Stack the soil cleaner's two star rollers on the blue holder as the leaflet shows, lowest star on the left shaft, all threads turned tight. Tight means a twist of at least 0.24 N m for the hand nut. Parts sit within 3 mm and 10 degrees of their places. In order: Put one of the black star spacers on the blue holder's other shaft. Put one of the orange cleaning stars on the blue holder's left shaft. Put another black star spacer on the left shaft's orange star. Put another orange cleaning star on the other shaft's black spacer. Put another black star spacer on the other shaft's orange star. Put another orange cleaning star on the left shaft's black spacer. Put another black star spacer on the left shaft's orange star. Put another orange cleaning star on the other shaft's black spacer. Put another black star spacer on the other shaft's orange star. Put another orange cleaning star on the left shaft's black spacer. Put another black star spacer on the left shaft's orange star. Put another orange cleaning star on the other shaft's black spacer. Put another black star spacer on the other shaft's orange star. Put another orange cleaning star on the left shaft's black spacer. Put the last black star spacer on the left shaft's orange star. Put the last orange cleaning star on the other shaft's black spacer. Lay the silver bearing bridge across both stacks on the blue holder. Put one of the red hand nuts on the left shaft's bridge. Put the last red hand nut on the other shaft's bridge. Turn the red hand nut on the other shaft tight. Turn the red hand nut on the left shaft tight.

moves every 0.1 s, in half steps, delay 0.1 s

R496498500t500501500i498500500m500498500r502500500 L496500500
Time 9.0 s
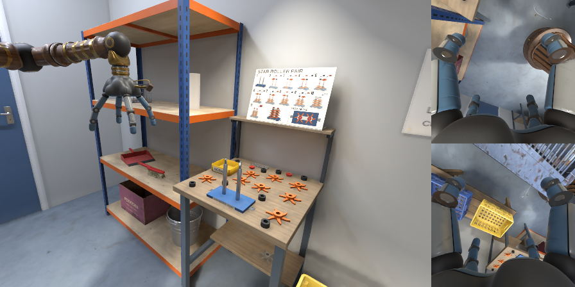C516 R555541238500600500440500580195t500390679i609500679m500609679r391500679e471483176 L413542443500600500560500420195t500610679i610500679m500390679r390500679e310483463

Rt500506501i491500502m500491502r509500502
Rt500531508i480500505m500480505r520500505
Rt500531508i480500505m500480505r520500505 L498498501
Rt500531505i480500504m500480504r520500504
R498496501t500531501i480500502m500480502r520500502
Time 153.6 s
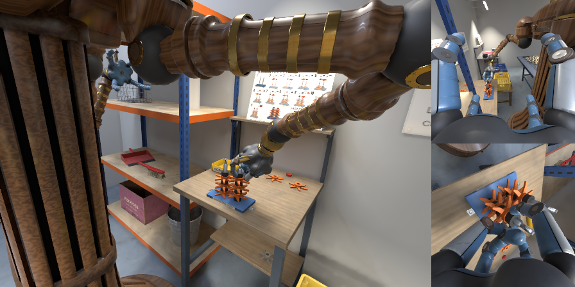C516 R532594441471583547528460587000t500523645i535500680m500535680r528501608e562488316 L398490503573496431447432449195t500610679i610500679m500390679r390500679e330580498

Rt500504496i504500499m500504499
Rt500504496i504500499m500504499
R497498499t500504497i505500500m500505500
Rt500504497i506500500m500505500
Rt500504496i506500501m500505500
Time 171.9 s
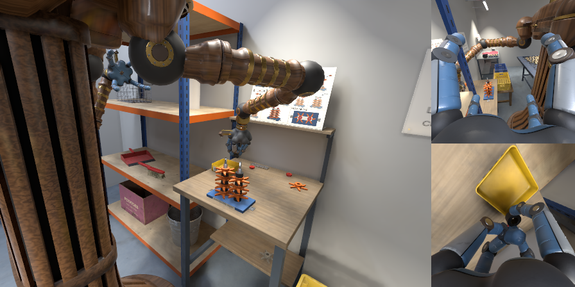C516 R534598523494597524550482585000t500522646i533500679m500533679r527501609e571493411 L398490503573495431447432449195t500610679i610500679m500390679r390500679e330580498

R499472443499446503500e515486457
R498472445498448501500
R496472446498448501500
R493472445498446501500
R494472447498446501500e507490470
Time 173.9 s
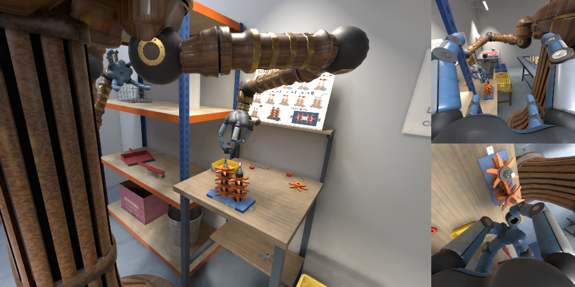C516 R521572468481597485403483515000t500522647i533500679m500533679r528501608e577479386 L398490503572496431447432449195t500610679i610500679m500390679r390500679e331580498

R489508478498482501500
R493508490498490501500
hold
hold
hold
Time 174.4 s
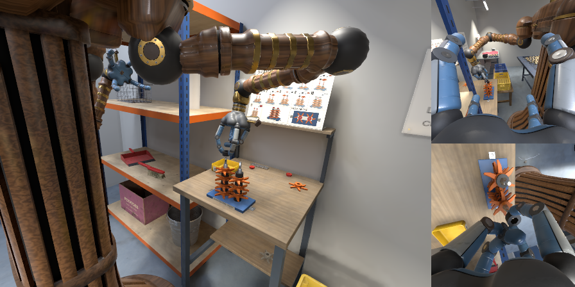C516 R518572463484597481401483499000t500523646i533500679m500533679r527501609e577479387 L398490503572496431447432449195t500610679i610500679m500390679r390500679e331580498

R502518495501500502500
R502538495502500504500e501522497
R503548496 Le499500503
R502546499
R499542498
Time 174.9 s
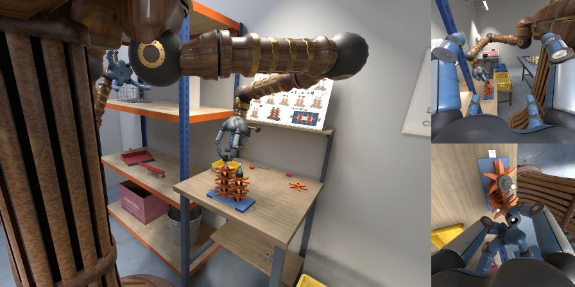C516 R519579463482597481402482499000t500522647i533500679m500533679r527501608e577483386 L398490503573496431447432449195t500610679i610500679m500390679r390500679e330581498

R498536496
R501518497
hold
hold
Rt500503495i504500499m500504499
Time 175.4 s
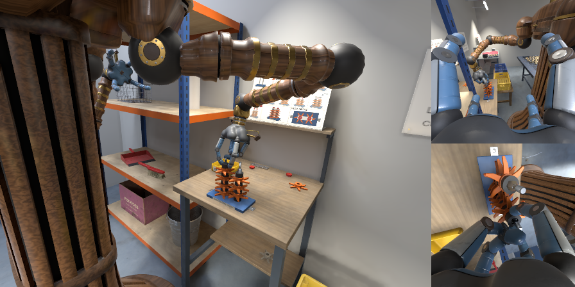C516 R519587463482597482402482499000t500523646i532501679m500534679r527501609e577488387 L398490503573496431447432449195t500610679i610500679m500390679r390500679e330580498

hold
Rt500504495i504500499m500504499
Rt500504496i504500499m500505499
Rt500504495i506500500m500506500
Ri507500501m500507501
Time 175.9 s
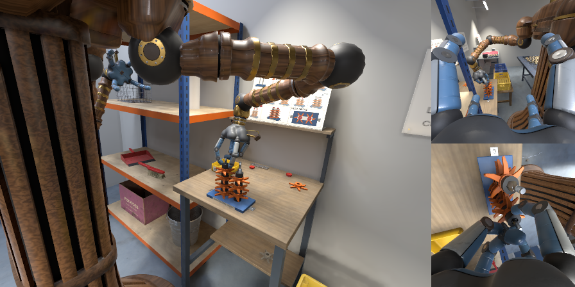C516 R519587463482597482402482499000t500523646i537501677m500538678r527501609e577488387 L398490503572496431447432449195t500610679i610500679m500390679r390500679e330580498

Rt500502496i508500502m500507502
Ri506499501m500505501
Rt500503495
Rt500504494
Rt500504495
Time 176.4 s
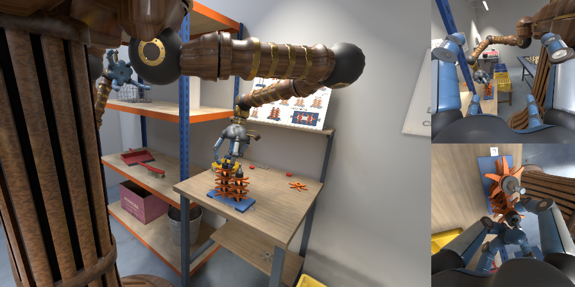C516 R519587463482597482402482499005t500522646i547500678m500547679r528501608e577488387 L398490503572496431447432449195t500610679i610500679m500390679r390500679e330580498

Rt500504496
R501496497502502499500t500503496
R509482505502506499500t500504495
R525470514500514500500t500503495
R554480525498528501500
R581498529499542503500e502508477
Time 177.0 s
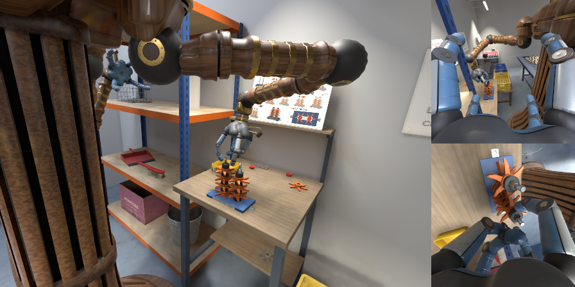C516 R525583466480597484402482511005t500523645i547500678m500547679r527501609e578486385 L397490503573495431447433449195t500610679i610500679m500390679r390500679e330580498

R594514523498546505500t500503495e502514472
R598524514498546505500
R597530508498546505500
R597532506498546505500t500504496
R596536504500546504500t500504497e499530480
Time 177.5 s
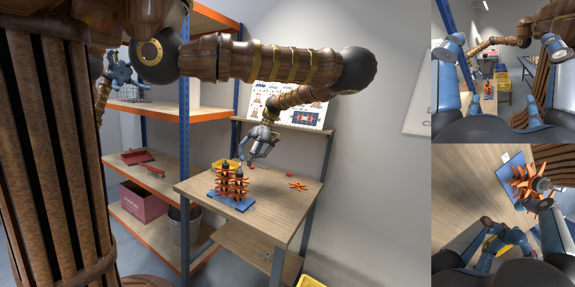C516 R549588471470595491416478549005t500522646i547500678m500547679r528501608e578491378 L398490503573496431447432449195t500610679i610500679m500390679r390500679e330580498

R596536504500546504500t500504495
R596536504501546506500t500503496
R593538503502548508500t500502496
R593538503502548508500e495538494
R594538505503548505500t500503495e495534498
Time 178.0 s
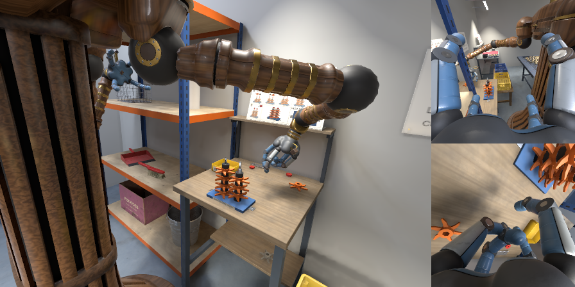C516 R578600474461592508451472583005t500522646i547500678m500547679r527501609e577504372 L398490503573496431447432448195t500610679i610500679m500390679r390500679e330580498

R592538506503548505500t500504494e494540505
R590538507503546505500t500504495e491542509
R592536510504546503500t500504496e492536515
R590538511503544501500t500503496e491536522
R586536511502538499500e492532533
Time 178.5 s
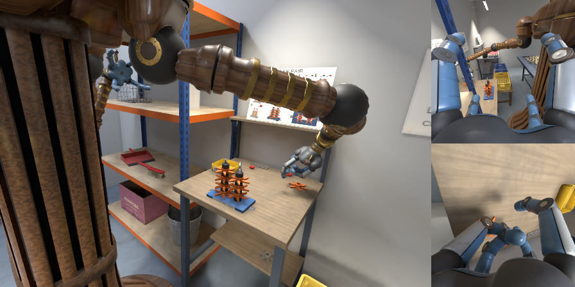C516 R604611477463589526493469595005t500523646i547500678m500547679r527501609e575514375 L398490503573496431447432448195t500610679i610500679m500390679r390500679e330580498

R579530515504532498500e493526544
R561524515503524496500t500503495
R544516512501514497500
R521508507501508497500
hold
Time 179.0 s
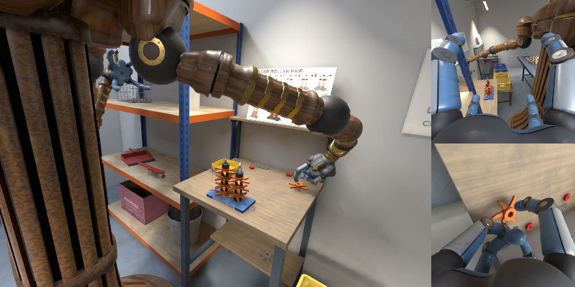C516 R619617480468589534511468594005t500523645i547500678m500547679r528501609e573519384 L398490503573496431447432449195t500610679i610500679m500390679r390500679e331580497

hold
Rt500504496
Rt500504496
Rt500504497
R498498501t500504495
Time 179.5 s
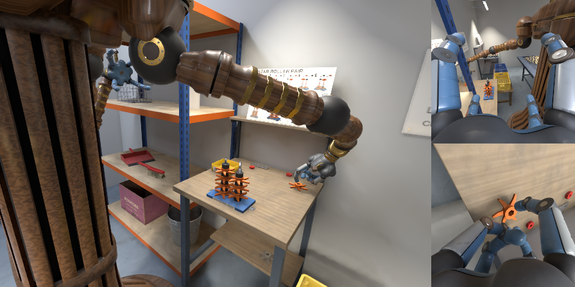C516 R619617480470589534511468594005t500523647i547500678m500547679r527501609e573519384 L398490503573496431447432449195t500610679i610500679m500390679r390500679e331580497

R498496501t500503496
R498496501t500502496
hold
R497498499t500503495
hold
R496508500
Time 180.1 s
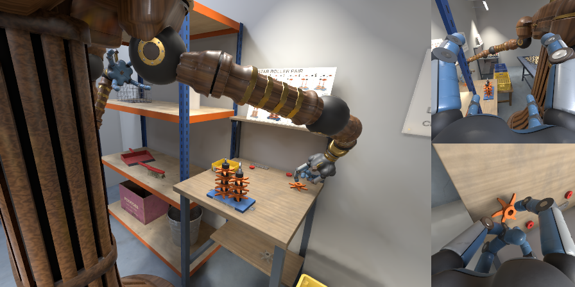C516 R619617481470589534511468594005t500522646i547500678m500547679r528501609e573519384 L398490503572496431447432449195t500610679i610500679m500390679r390500679e331580497

R491526504498498501500
R491536504t500504496
R493534504t500504495
R497522499t500503495
Rt500502496
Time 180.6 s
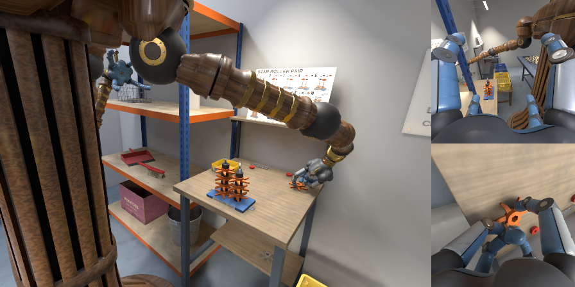C516 R618625482469589533511468594005t500523645i547500678m500547679r527501609e571524389 L398490503572496431447432449195t500610679i610500679m500390679r390500679e331580497

Rt500503496
Rt500503495
hold
Ri496500501m500496501
Rt500504496
Rt500504497i496500501m500496501
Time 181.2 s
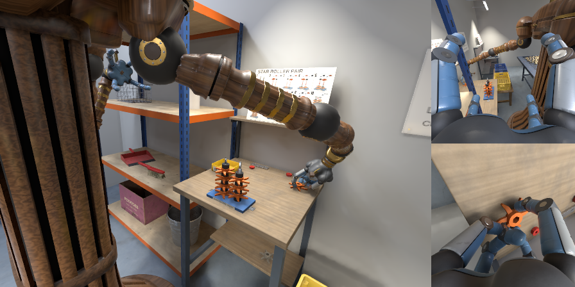C516 R618625482469589533511468594003t500522646i545500679m500545680r527501608e571524389 L398490503573496431447432449195t500610679i610500679m500390679r390500679e331580497

Rt500504496i496500501m500494500
Rt500503496i496501501m500494500
Rt500502496i496501501m501493499
Ri494501500m501493499
R497502499t500503495i492501498m501492498
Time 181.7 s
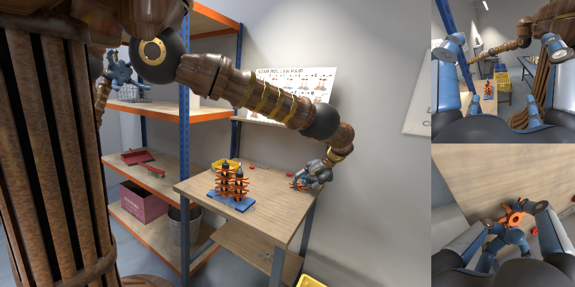C516 R618624482469589533511468594000t500523646i542500681m500539680r527501609e571524389 L398490503572496431447433449195t500610679i610500679m500390679r390500679e331580497

Ri490500497m501491497
Rm502490497
R498504496499500498500t500504496i490501497m502490497
R498504496
hold
R496496495
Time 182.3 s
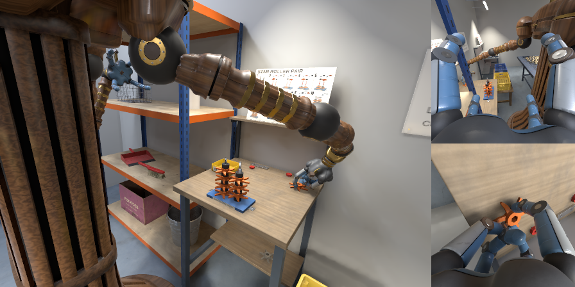C516 R618624482469589534511468594000t500523646i539499680m499536679r527501609e571524389 L398490503573496431447433449195t500610679i610500679m500390679r390500679e331580497

R490480494e507480483
R476464487
R453452476
R430446466
R421440461500498500500e510458411
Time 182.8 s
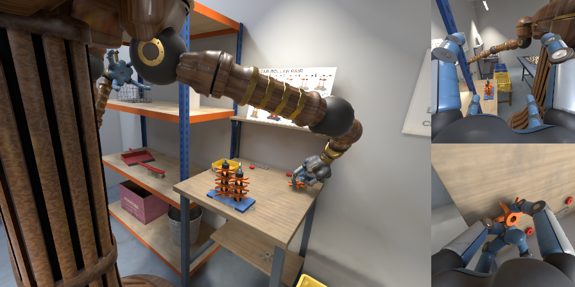C516 R611617478470590533511469594000t500523647i537497680m497534679r528501609e574517372 L398490503572496431447432449195t500610679i610500679m500390679r390500679e331580497

R418440460501494502500e505454420
R419438462e501458430
R418438465502492504500e498460436
R418436465499490503500
R419436462499492503500
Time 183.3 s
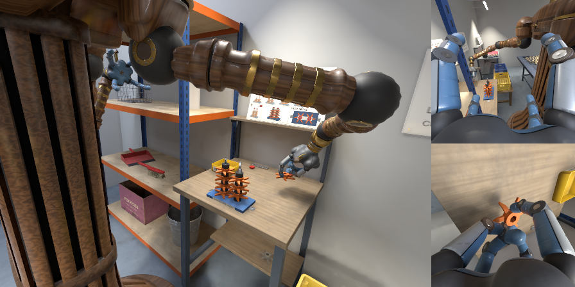C516 R588601468469590532506468595000t500523646i537497680m497534679r527501609e575503350 L398490503572496431447432449195t500610679i610500679m500390679r390500679e330580498

R419436462502492504500e492458448
R420436464502492504500e491458455
R420436464499492503500e490464462
R418438465499490503500e489462459
R415440464499490503500e489462463
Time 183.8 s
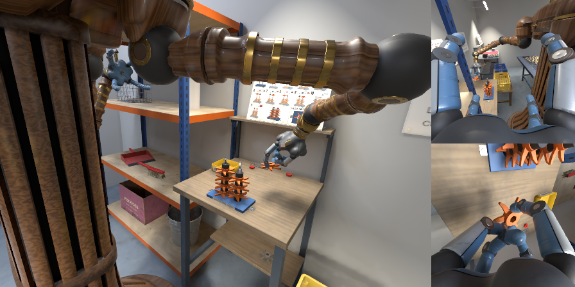C516 R566584457467589530500468595000t500523647i537497680m497534679r528501608e572490336 L398490503572496431447433449195t500610679i610500679m500390679r390500679e331580498

R414444462499492503500e486462462
R414450460499492503500e485468465
R414462462500492504500e486478471
R418478465501492502500e487486473
R434494470501492502500e490496480
